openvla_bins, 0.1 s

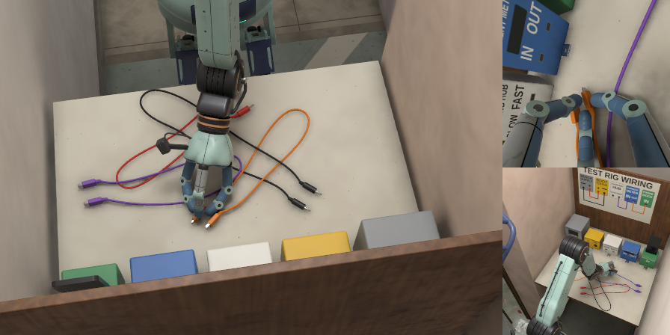R -94 76 1427, -16 96 24, 14 -22 97, 15, tips 0 -15 147, 14 7 146, -14 7 147. Base. Camera 1328, -1 -45 -90

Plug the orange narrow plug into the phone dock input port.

128 128 128 128 128 128 11 128 129 128 128 128 128 129 128 128 128 128 128
